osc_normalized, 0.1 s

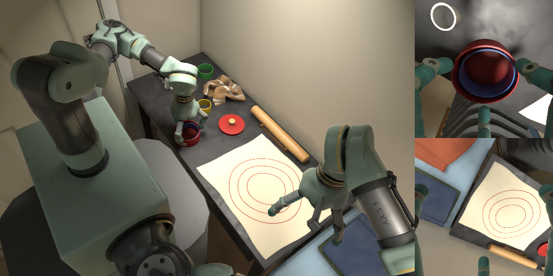R 387 -234 1092, 0 0 -100, 0 100 0, 142, tips 0 -82 147, 71 41 147, -71 41 147. L 354 258 894, 0 0 -100, 93 -38 0, 87, tips 0 52 147, 45 -25 147, -44 -25 146. Base. Camera 32 -342 1732, 34 50 -80, 84 -55 2

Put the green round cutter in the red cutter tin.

[0.000, 0.000, 0.000, 0.000, 0.000, 0.000, -1.00, 0.000, 0.000, 0.000, 0.000, 0.000, 0.000, 0.000, 0.000, 0.000, 0.000, 0.000, 0.000, 0.000, 0.000, 0.000, -0.29, 0.000, 0.000, 0.000, 0.000, 0.000, 0.000, 0.000, 0.000, 0.000, 0.000, 0.000, 0.000]
